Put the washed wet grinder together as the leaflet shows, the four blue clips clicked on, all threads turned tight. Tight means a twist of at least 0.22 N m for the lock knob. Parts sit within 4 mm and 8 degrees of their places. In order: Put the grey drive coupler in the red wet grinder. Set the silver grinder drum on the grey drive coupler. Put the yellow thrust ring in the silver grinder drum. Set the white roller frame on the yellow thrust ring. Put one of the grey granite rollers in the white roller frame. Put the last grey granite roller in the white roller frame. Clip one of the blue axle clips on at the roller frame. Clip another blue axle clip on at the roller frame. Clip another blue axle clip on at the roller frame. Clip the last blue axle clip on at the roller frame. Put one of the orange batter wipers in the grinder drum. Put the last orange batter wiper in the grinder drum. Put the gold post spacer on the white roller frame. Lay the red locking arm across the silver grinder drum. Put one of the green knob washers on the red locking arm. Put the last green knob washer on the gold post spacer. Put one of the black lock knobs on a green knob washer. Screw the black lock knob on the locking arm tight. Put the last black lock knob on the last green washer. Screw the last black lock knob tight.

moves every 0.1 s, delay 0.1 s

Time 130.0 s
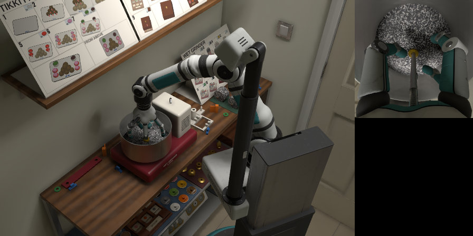C542 R466815575500600500489500599048t500464638i564479648m518524635r483524635l425476649e548700540

Rt500495508i495502499r500500503l505502500
Rt500495507m500499503r500499503l505501500
Rt500495504i497501499m501500503r500500503l505502499
Rm501501503r499501503
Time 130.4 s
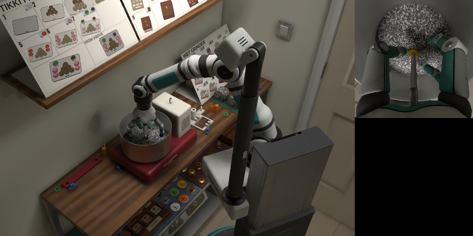C542 R466815575500600500489500599054t500461645i558481647m519526639r481527639l432478649e548700540

Rm501502503r499502503l504502499
Rm502503503r498503503l505502499
R502498500m502503503r498503503l505501499
R502490500m502503503r498503503l505501499
R501479499m502503503r498503502l504501499
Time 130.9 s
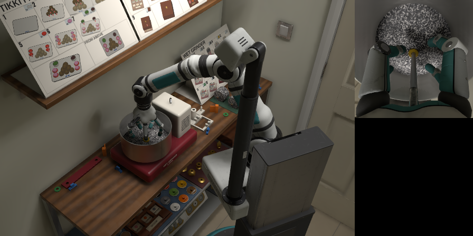C542 R466815575500600500489500599060t500459646i556482647m522530644r478530644l440481648e548700540

R501470499
R501466499r499501501
R501466500
R501468500
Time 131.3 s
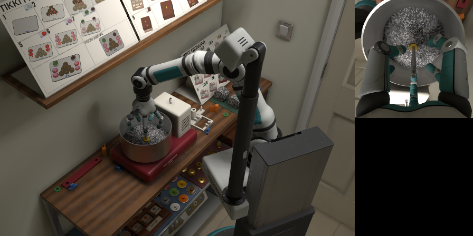C542 R466801575500600500489500599065t500459646i556482647m524533647r476533646l443482647e552697539

R502474499
R502480499
R501489500
R501495500
